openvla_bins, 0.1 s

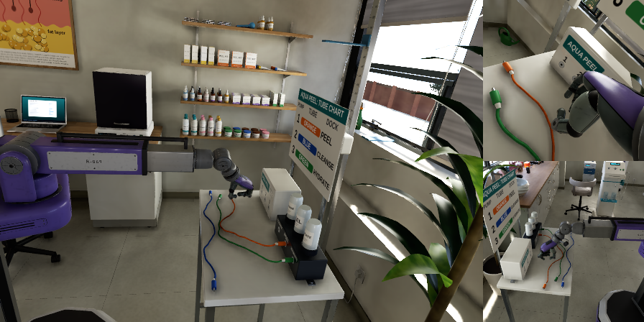R -8 154 1209, -14 88 45, 89 -9 45, 10, tips 18 27 104, 18 68 105, 7 36 87, -9 32 79, -18 32 70. Base. Camera 1523, 9 -93 -37

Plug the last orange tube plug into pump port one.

124 123 142 136 138 136 27 128 128 128 128 128 128 128 128 128 128 128 128 128 128 128 128 128 128
